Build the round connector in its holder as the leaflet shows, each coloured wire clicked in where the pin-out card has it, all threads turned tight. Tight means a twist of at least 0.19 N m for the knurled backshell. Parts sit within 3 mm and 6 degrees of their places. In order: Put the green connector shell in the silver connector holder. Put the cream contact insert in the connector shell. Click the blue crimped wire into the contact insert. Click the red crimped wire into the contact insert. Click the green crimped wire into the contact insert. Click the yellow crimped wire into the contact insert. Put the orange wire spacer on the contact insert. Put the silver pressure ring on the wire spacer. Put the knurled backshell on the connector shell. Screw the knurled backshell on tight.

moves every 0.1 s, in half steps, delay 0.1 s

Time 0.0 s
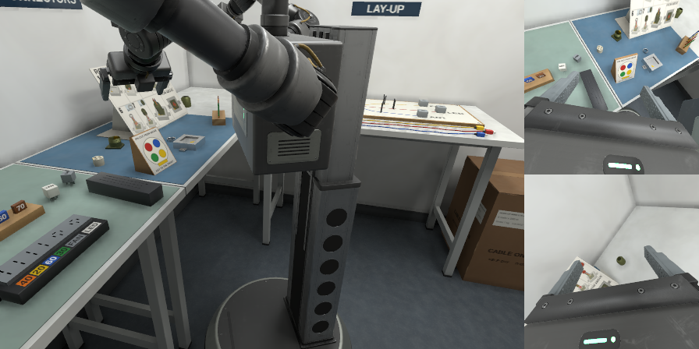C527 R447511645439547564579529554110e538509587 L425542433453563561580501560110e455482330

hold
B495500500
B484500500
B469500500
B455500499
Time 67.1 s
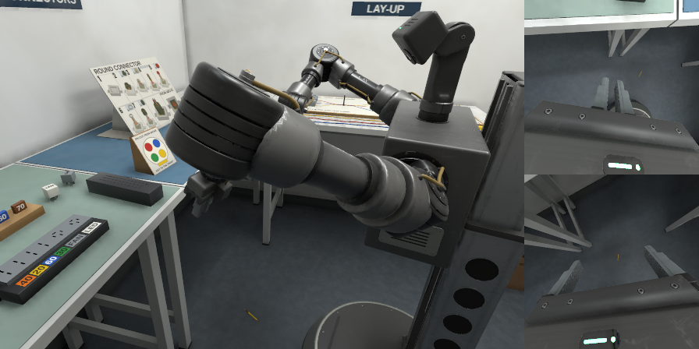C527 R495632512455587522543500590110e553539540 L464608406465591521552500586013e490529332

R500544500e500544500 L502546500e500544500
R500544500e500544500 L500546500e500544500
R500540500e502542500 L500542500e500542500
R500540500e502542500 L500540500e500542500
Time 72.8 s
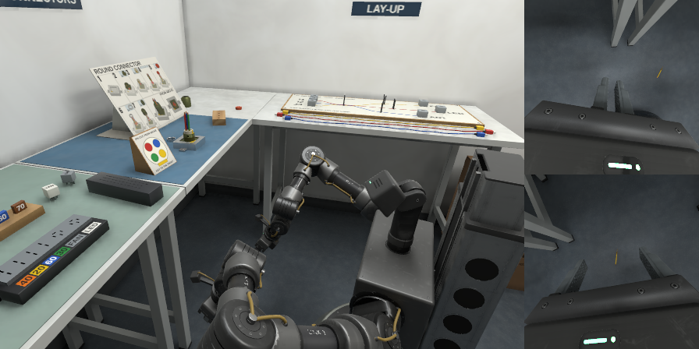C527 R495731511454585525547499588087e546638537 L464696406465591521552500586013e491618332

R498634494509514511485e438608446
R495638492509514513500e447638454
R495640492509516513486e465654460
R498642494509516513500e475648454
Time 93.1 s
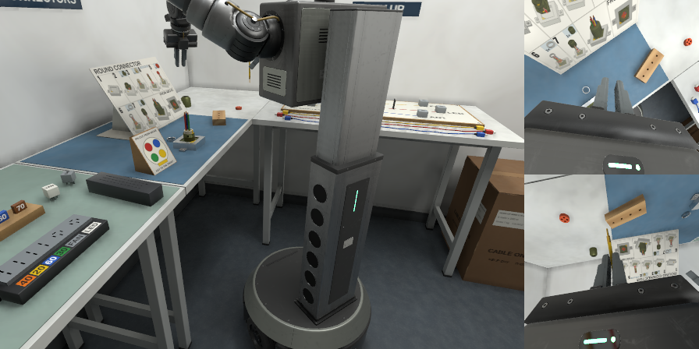C527 R485552621434575509486499401005e581505648 L420544566481591536588500547013e406466488

B500500513
B499500526
L496500498 B500500539
R494502499 B500500550
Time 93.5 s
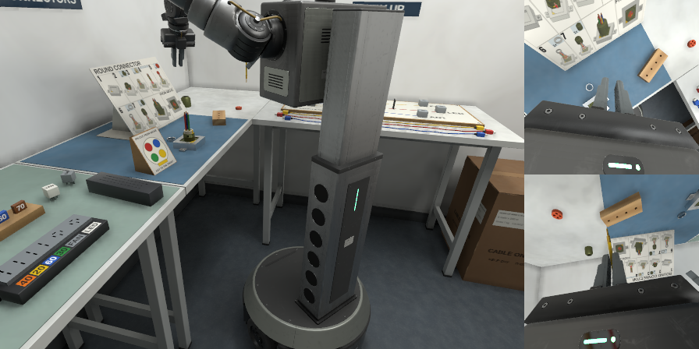C527 R476552614433574503494499400005e572505649 L415543554477591534584500555013e408466479

L495502496 B500500559
R498500496 L500500496 B500500567
B500500574
R499498498 B500500578
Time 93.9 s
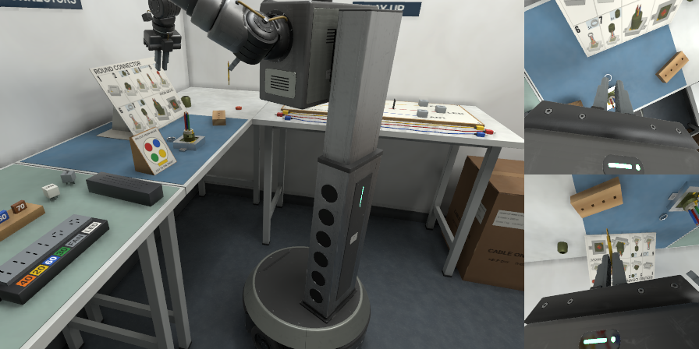C527 R458552599434575492512499401005e543505650 L409544530472591530573500568013e415466451

B500500580
B500500579
B500500577
B500500573
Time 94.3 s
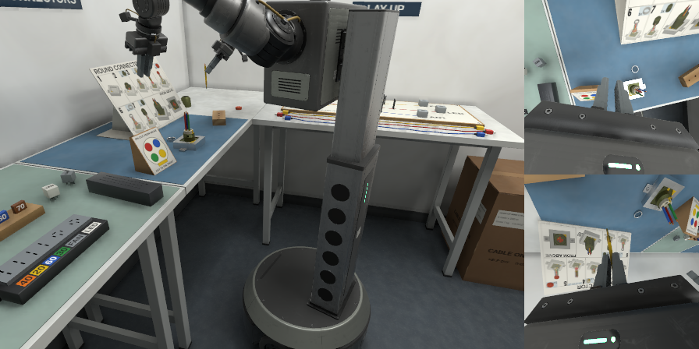C527 R438552575438575477534499406005e510505644 L406544496466591523555500583013e431466421

B500500567
B500500558
R502500502 B500500549
B500500537
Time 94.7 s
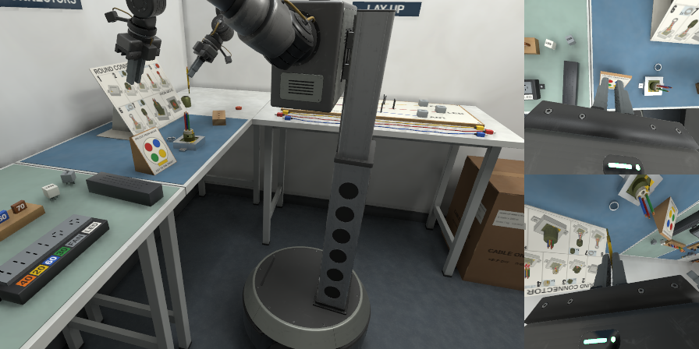C527 R427552554443575466550500413005e485505635 L410544470462591517540500592013e447466401

L502498504 B500500526
R502498504 B500500514
R502500504 L499500506
R502500504 L500500504
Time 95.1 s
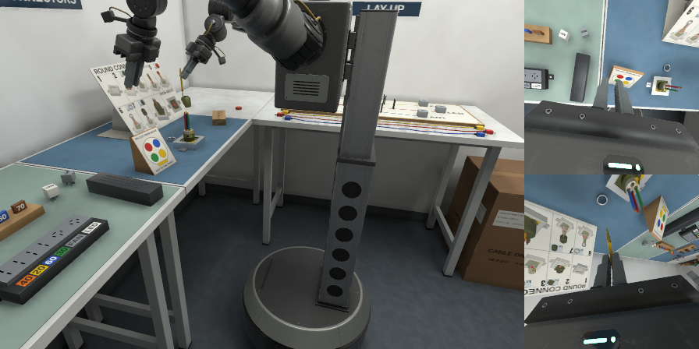C527 R425552548444575463554500416005e479505632 L412544463462591515535500594013e452466396

hold
hold
hold
R509510491
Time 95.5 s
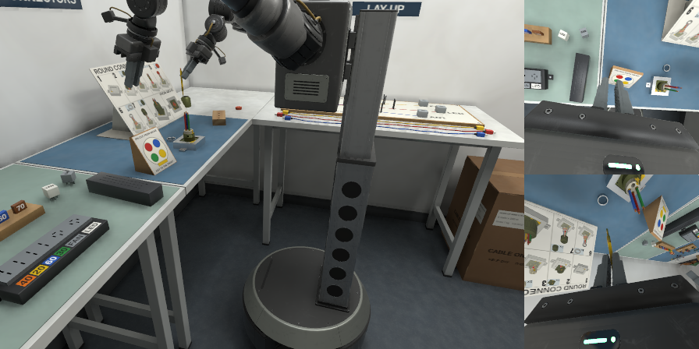C527 R425552548444575463554499416005e479505632 L412543464462591514535500594013e452466396

R518522484
R529540473500502500500
R538550466
R543558459500502500500
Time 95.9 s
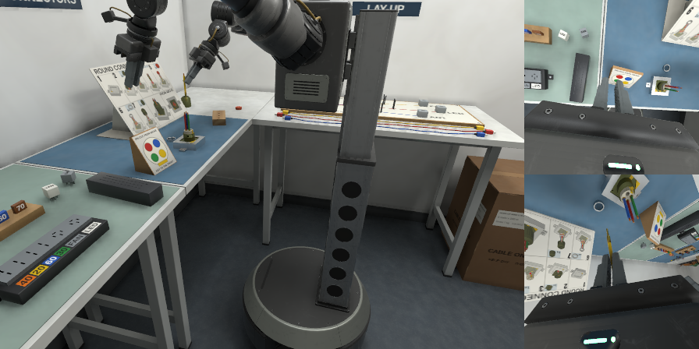C527 R431559543444575464554499416005e476508628 L412543464462591514535500594013e452466396

R543558459
R539558458e467508456
R529556461500502500500e471504454
R508546467e476514463
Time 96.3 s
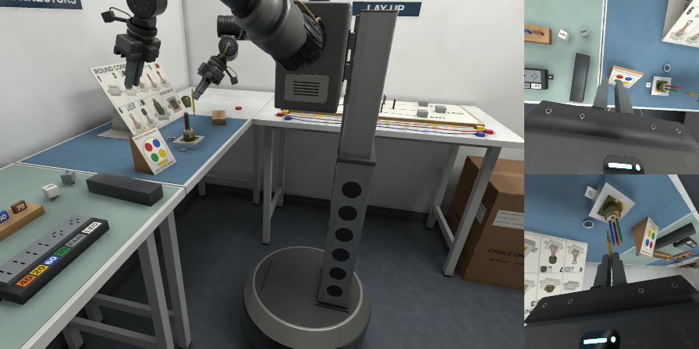C527 R438571535443574465553500415005e470512620 L412544464462591514535500594013e452466396

R489536473e487530474
R480528482e494532485
R481520488
R487512492
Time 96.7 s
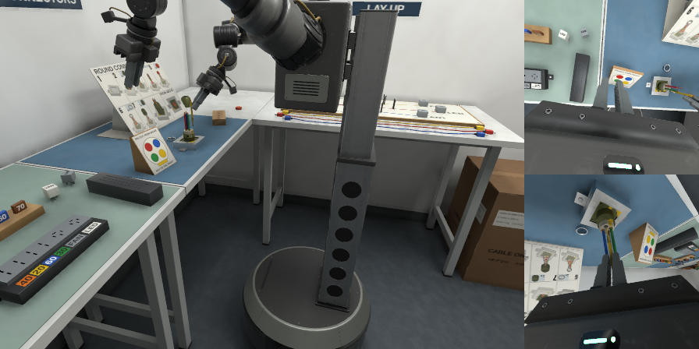C527 R435578530444575465552499415005e468518616 L412544464462591514535500594013e452466396

R493504495
hold
hold
hold
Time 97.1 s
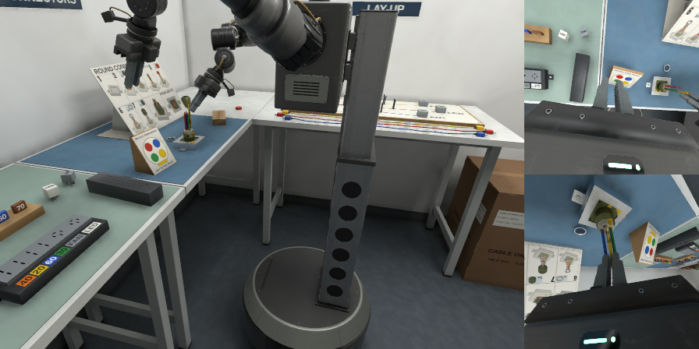C527 R434578530443574465552500415005e468519615 L412543464462591514535500594013e452466396

R500500502
R500502502
R500504502
R500506502
hold
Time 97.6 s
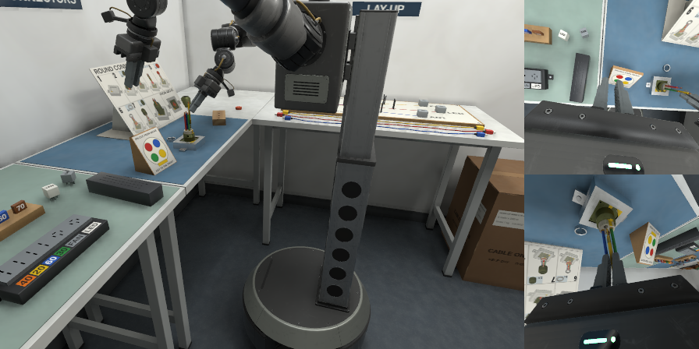C527 R434579530443575465552500415005e468519616 L412543464462591514535500594013e452466396

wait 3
R500500500
R498502500
R500506500
R500510500
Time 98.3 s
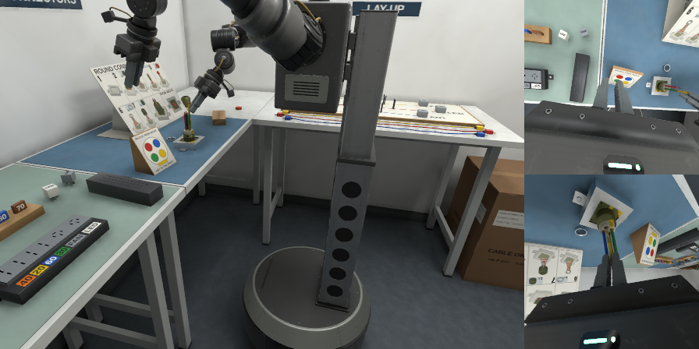C527 R434579530443575465552499415005e468520616 L412543464462591514535500594013e452466396

R500512500
R500512500
R500510500
R500510500
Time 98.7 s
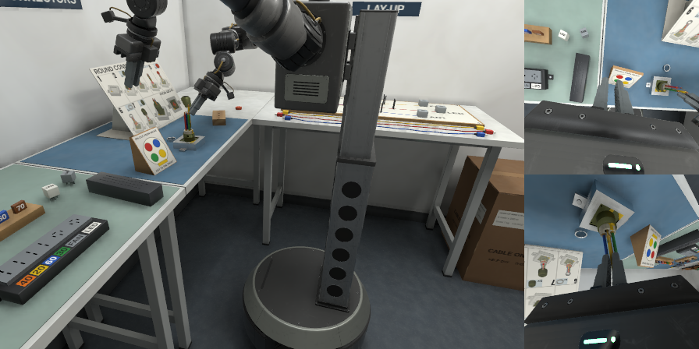C527 R434582530443575465552499415005e469523616 L412543464462591514535500594013e452466396

R500512500
R502512500
R502512500
R500512500
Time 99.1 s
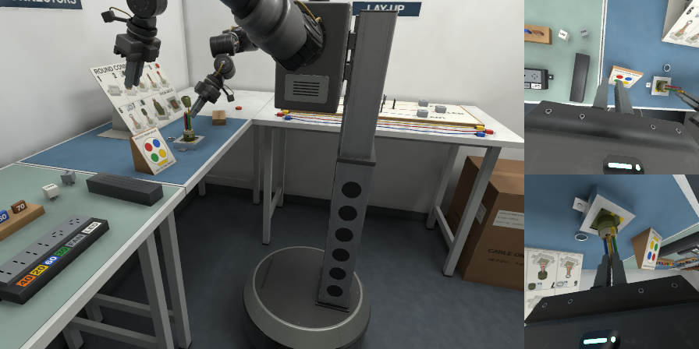C527 R434584530443575465552500415005e469525616 L412543464462591514535500594013e452466396

R500512500
R500510502
R500510502
R500512500
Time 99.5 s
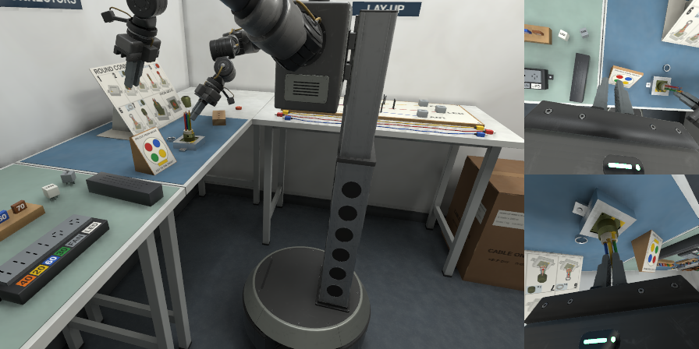C527 R434587530443575465552500415005e470528617 L412543464462591514535500594013e452466396

R500512500
R502512500
R502514500
R500512500
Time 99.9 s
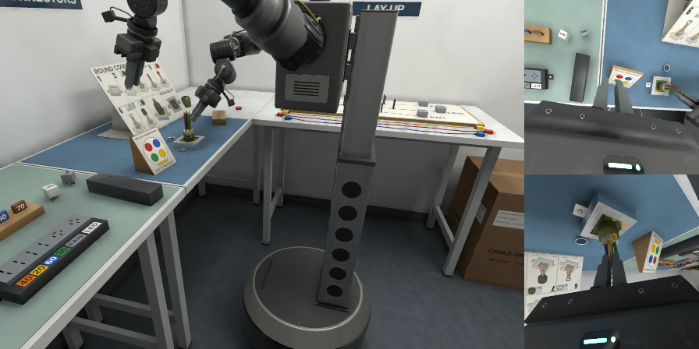C527 R434588530442574464552500415005e471530617 L412543464461591514535500594013e452466396

hold
hold
R500506500502500496510
R502498502502500496508
R509486507
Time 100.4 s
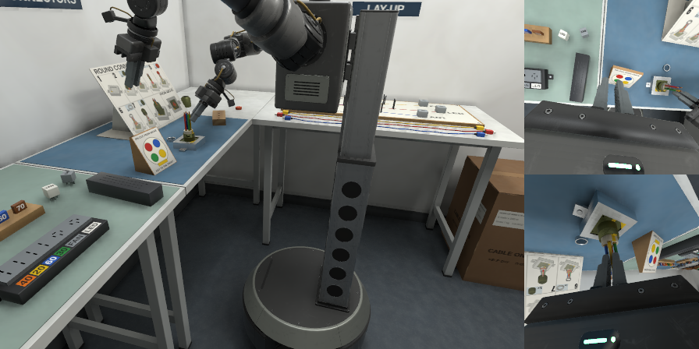C527 R434588530443574465552500415009e470529617 L412544464462591514535500594013e452466396

R517472514502498498505
R519458530506494499500
R514454550514488500505
R511476584526478501500
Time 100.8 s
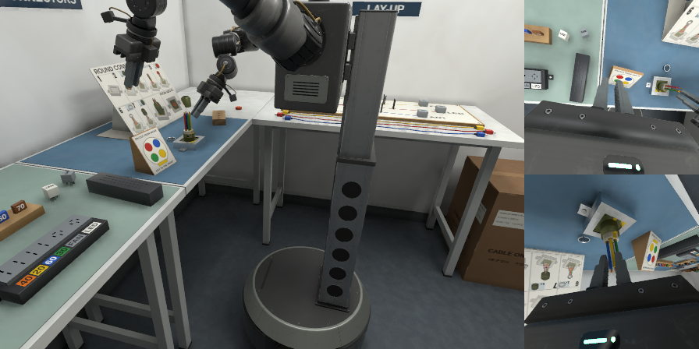C527 R437581534444576466554502416018e471520621 L412543464462591514535500594013e452466396

R509502618538468502504e555466581
R509518636544464501500
R508518638546464501504
R509518636546464501500
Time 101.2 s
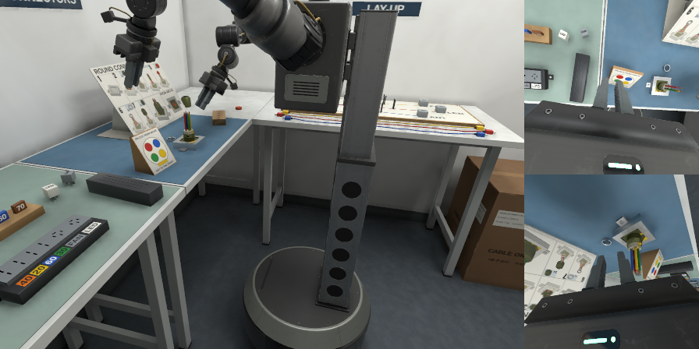C527 R439582558450583475571523433026e483515637 L412543464462591514535500594013e452466396

R507518634544462501504
R507518636544462501500
R506518640546462501504e569490552
R510516640546462499500
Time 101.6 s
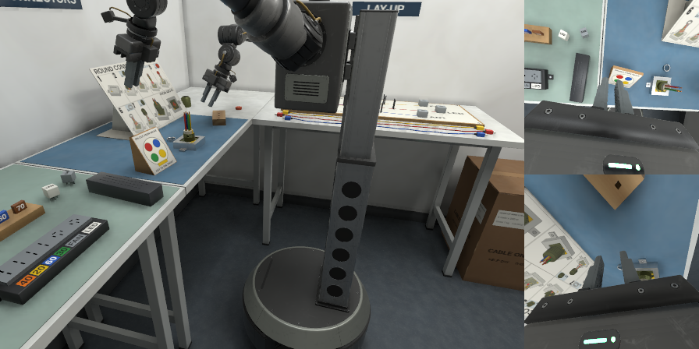C527 R440585585454588489584540464034e498514649 L412544464462591515535500594013e452466396

R513516636545462497503
R517518637543462495500
R521516633543462493504
R525516634541460491500e567494530
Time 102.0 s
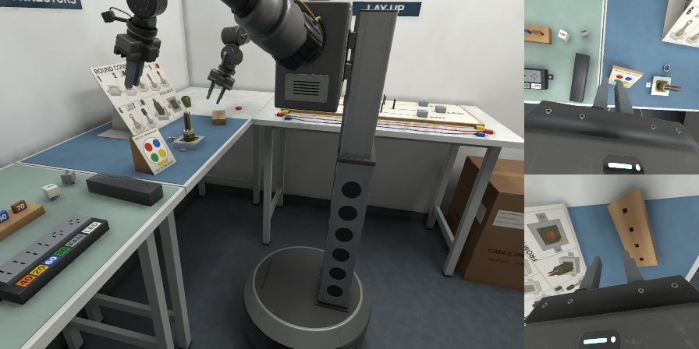C527 R443589614457590505590543501041e512514657 L412544464462591514535500594013e452466396

R527516632542460489504
R529514632542460487500
R533514631542460487504
R547514620540460484500
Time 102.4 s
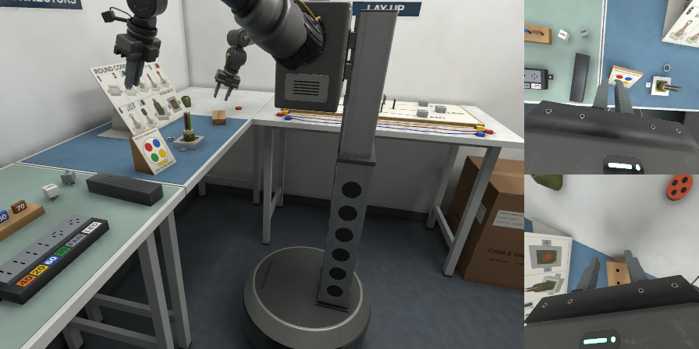C527 R449592641462590520588529537049e525514662 L412543464462591514535500594013e452466396

R564514606540462482503
R577518583536466482500
R576522561530472485500
R550532534517482490500
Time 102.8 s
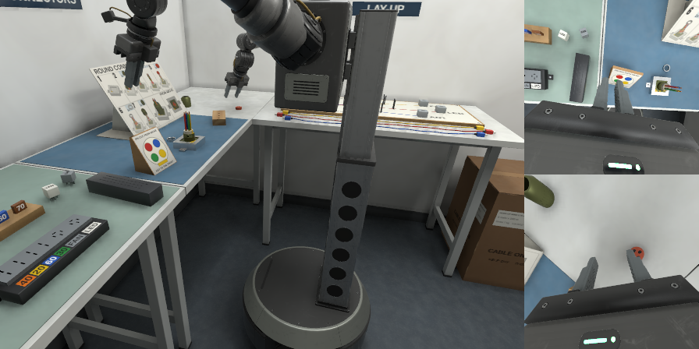C527 R462595661466588533577506563052e539516665 L412543464462591514535500594013e452466396

R521536512
R506526503502498498500
hold
hold
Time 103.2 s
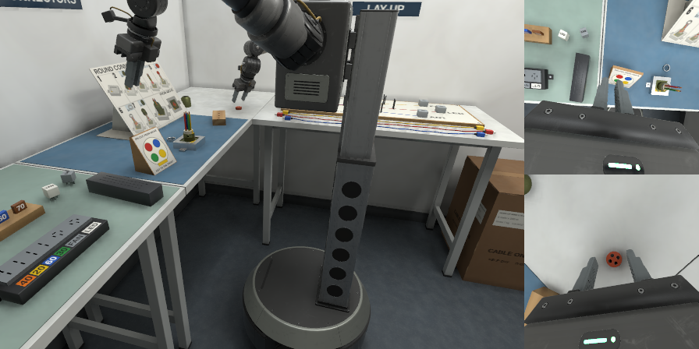C527 R467601664466587536574500568052e541518665 L412544464462591514535500594013e452466396

hold
R500500500
hold
R498510500
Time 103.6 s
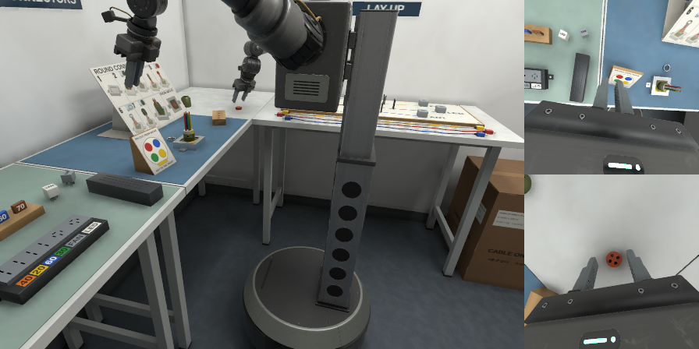C527 R467601664466587536574500568052e541518665 L412543464462591514535500594013e452466396

R498526500e492500501
R500540502e490506499
R498544502e492516499
R500536500e492514497
